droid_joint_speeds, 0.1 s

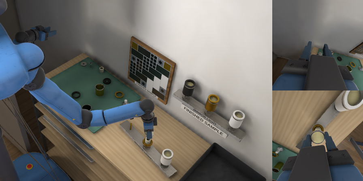R joints 40 28 82 -1 -101 5, 497 -570 160, 11 -11 -99, -71 -70 0, 47. L joints 8 -11 142 1 -60 -1, 518 273 360, 94 12 -32, 12 -99 0, 42. Torso joints 808. Base. Camera -368 -1126 1573, 54 42 -73, 68 -73 8

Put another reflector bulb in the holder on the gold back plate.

[-0.01, -0.04, -0.04, 0.00, 0.08, 0.01, 0.56, 0.00, 0.00, 0.00, 0.01, 0.00, 0.00, 0.56, 0.000, 0.000, 0.000, 0.00]
